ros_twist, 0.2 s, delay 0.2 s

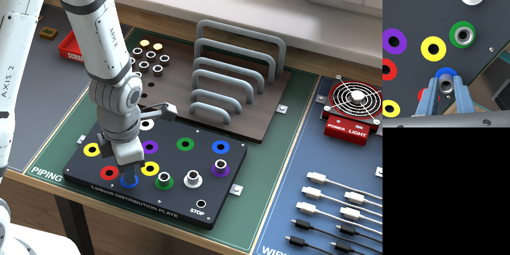R 384 -94 37, 0 0 -100, -81 -59 0, 21. Camera -251 -409 939, 64 19 -74, 27 -96 -1

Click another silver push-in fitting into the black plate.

twist: {linear: {x: 0.000, y: 0.000, z: 0.000}, angular: {x: 0.00, y: 0.00, z: 0.00}}
gripper: {position: 0.000}
